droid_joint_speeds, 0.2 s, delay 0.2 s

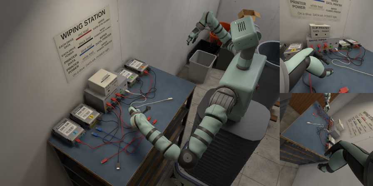R joints 32 59 10 117 130 -121 14, 420 -305 233, 16 -7 -98, 42 91 0, 19, tips 12 17 104, 12 61 105, 6 36 62. L joints 3 65 5 105 118 -59 35, 445 340 121, 0 -74 -67, -100 0 0, 8, tips 13 -25 104, 13 -54 105, 5 -37 63. Torso joints 288. Base. Camera -27 1046 1132, 38 -59 -71, -84 -54 0

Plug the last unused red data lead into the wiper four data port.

[0.00, 0.00, 0.00, -0.01, 0.00, 0.00, -0.01, 0.77, 0.000, 0.000, 0.000, 0.000, 0.000, 0.000, 0.000, 0.000, 0.000, -0.40, -0.24, 0.09, 0.10, -0.09, 0.10, -0.33, 0.80, 0.000, 0.010, 0.000, 0.000, -0.007, 0.000, 0.000, 0.000, 0.000, 0.000, 0.000, 0.000, 0.00]
